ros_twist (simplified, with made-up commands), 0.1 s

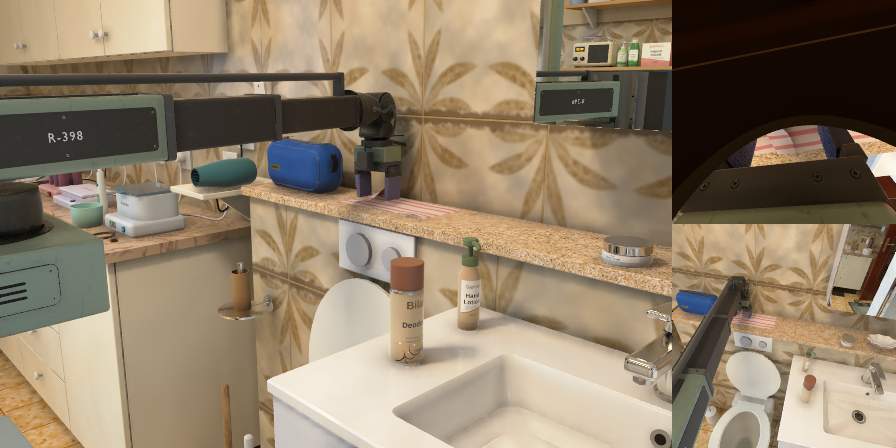R 861 138 1036, 0 -4 -100, 1 -100 4, 76. Base. Camera -111 -835 1287, 64 73 -23, 75 -66 -1

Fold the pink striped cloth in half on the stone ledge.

twist: {linear: {x: -0.005, y: 0.038, z: 0.004}, angular: {x: 0.35, y: -0.01, z: 0.00}}
gripper: {position: 0.062}
cmd_vel: {linear: {x: 0.000, y: 0.000}, angular: {z: 0.00}}
